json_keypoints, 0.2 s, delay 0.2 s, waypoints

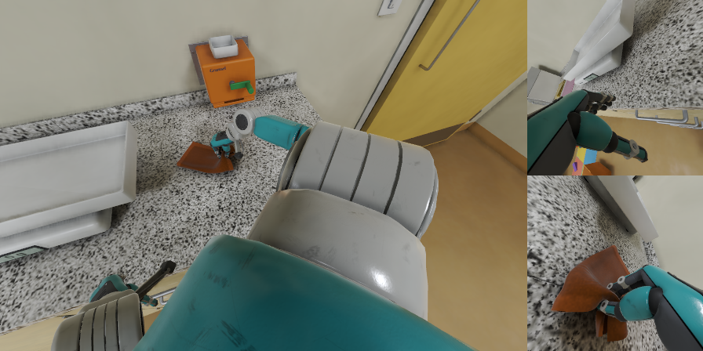R 325 -334 38, 9 3 -100, 95 31 10, 6, tips 10 17 83, 15 33 83, 2 32 84, -8 29 80, -18 30 72. L 254 18 100, 0 0 -100, -100 0 0, 63, tips 10 8 81, 14 -69 82, 3 -70 83, -8 -70 80, -19 -69 68. Camera 55 -66 476, 24 -49 -84, -90 -44 0
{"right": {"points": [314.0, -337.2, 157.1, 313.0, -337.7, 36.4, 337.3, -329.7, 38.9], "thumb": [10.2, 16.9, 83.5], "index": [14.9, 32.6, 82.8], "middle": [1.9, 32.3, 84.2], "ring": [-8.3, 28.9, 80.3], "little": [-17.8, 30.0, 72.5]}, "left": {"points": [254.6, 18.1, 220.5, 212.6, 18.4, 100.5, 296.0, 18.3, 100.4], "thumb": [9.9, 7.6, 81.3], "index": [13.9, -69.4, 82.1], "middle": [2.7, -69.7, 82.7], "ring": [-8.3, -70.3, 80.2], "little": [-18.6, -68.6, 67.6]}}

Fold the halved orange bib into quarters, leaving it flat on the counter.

{"right": {"points": [314.4, -337.4, 158.9, 316.1, -337.0, 38.5, 335.0, -330.7, 40.4], "thumb": [11.7, 43.7, 75.0], "index": [12.8, 23.3, 78.8], "middle": [3.0, 27.5, 80.7], "ring": [-7.9, 29.1, 79.9], "little": [-17.8, 29.9, 72.5]}, "left": {"points": [254.6, 18.7, 220.3, 212.7, 18.8, 100.4, 296.1, 18.8, 100.3]}}
